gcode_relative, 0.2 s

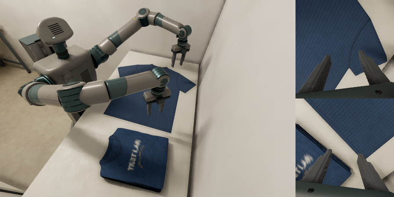R 655 81 191, 0 -1 -100, 57 82 -1, 61. L 559 581 185, 0 0 -100, 57 82 -1, 66. Base. Camera 853 -334 839, -33 56 -76, 83 55 4

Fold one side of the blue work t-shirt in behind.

T1 G91 G1 X13.9 Y7.4 Z-23.4 A0.4 B-0.1 C-6.7 S52.0
T2 G91 G1 X11.9 Y12.0 Z-21.6 A-0.1 B-0.1 C-6.8 S58.0
